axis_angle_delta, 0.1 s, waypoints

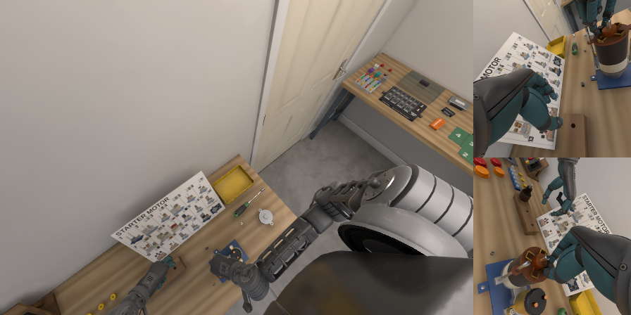R 199 40 189, 10 -12 -99, 85 52 2, 4, tips 16 34 124, 16 60 125, 7 45 65, -11 42 58. L 341 210 173, 0 0 -100, -34 94 0, 38, tips 15 -20 124, 23 -73 125, 6 -73 125, -10 -40 66. Base. Camera 200 -46 1026, 28 -32 -90, -75 -66 0

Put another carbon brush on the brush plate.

right position: 0.0 0.0 0.0; rotation: 0.04 -0.04 1.00 0.1; gripper: 0.5; thumb: -0.1 -0.1 0.0; index: -0.1 0.2 0.0; middle: 0.0 -0.1 0.4; ring: 0.1 -0.1 0.5
left position: 0.0 0.0 0.0; gripper: 3.9; thumb: 0.0 0.0 0.0; index: 0.0 -0.1 0.0; middle: 0.0 0.0 0.0; ring: 0.0 0.0 0.0
base: 0.0 0.0 0.0
